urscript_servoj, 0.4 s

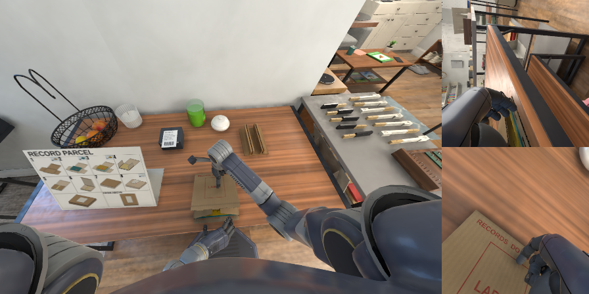R joints -2 18 -37 92 7 -101 41, 364 -14 56, -50 1 -87, 86 -2 -50, 43, tips 15 7 119, 15 86 120, 6 43 74, -10 40 66, -22 39 59. L joints -20 -52 -22 109 10 -7 -90, 179 1 23, 69 -2 -72, 2 100 -1, 83, tips 15 2 125, 21 -96 125, 4 -96 125, -12 -97 121, -28 -98 106. Torso joints 585. Base. Camera 102 -7 711, 57 -5 -82, -9 -100 0
servoj([-0.0402, 0.3175, -0.6511, 1.5999, 0.1138, -1.7620, 0.7185]) # right
rq_move(142) # right
set_thumb([0.015, 0.007, 0.119]) # right
set_index([0.015, 0.086, 0.120]) # right
set_middle([0.006, 0.043, 0.074]) # right
set_ring([-0.010, 0.040, 0.066]) # right
set_little([-0.022, 0.039, 0.059]) # right
servoj([-0.3556, -0.9088, -0.3901, 1.9070, 0.1723, -0.1160, -1.5628]) # left
rq_move(33) # left
set_thumb([0.015, 0.002, 0.125]) # left
set_index([0.021, -0.096, 0.125]) # left
set_middle([0.004, -0.096, 0.125]) # left
set_ring([-0.012, -0.097, 0.121]) # left
set_little([-0.028, -0.098, 0.106]) # left
set_torso([0.585])
set_base([0.000, 0.000, 0.0000])

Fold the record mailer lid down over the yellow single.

servoj([-0.0841, 0.4357, -0.6235, 1.3850, 0.1758, -1.6487, 0.7135]) # right
rq_move(136) # right
set_index([0.015, 0.088, 0.120]) # right
set_ring([-0.010, 0.040, 0.067]) # right
set_little([-0.021, 0.039, 0.060]) # right
set_thumb([0.015, 0.003, 0.125]) # left
set_index([0.021, -0.097, 0.125]) # left
set_base([0.000, 0.000, 0.0001])
